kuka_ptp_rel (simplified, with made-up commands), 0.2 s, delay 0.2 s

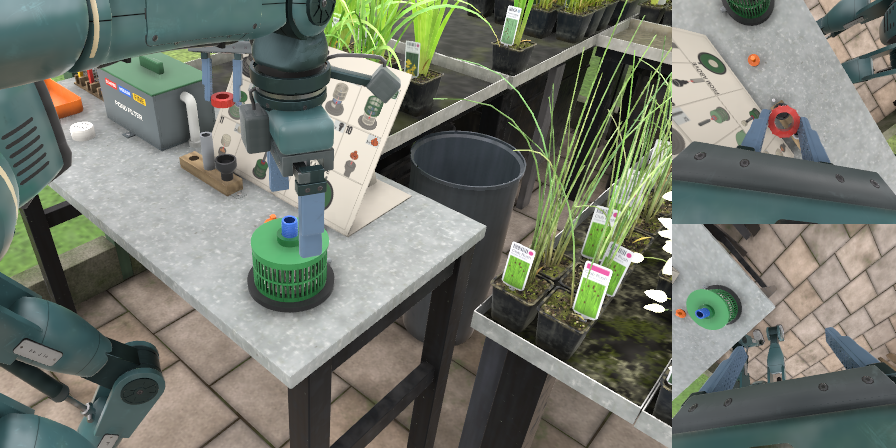R joints -20 136 33 108 -48 81 -144, 396 -273 1077, 0 0 -100, 0 -100 0, 110. L joints 115 65 -110 105 -59 84 108, 406 262 978, -13 -34 -93, -94 33 1, 40. Torso joints 332. Base. Camera 275 -745 1409, 27 77 -58, 95 -32 2

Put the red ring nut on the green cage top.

R: PTP_REL {A1 -0.02, A2 0.00, A3 -0.02, A4 0.11, A5 -0.05, A6 -0.10, A7 0.08}
L: PTP_REL {A1 -0.80, A2 -6.93, A3 0.55, A4 -0.35, A5 0.33, A6 -4.06, A7 5.93}
L: GRIP(35.7)
